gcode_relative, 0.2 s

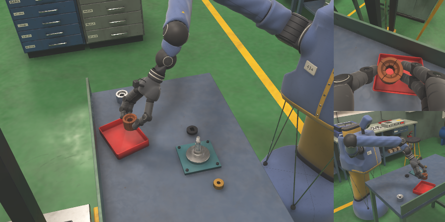R 945 -242 989, 64 0 -77, 0 -100 0, 46, tips 0 -34 176, 15 34 178, -15 34 178. Base. Camera 1359 667 1886, -40 -64 -66, -82 57 -5

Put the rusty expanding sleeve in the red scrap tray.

G91 G1 X21.2 Y-26.9 Z-20.8 A0.3 B-0.1 C-2.1 S31.4
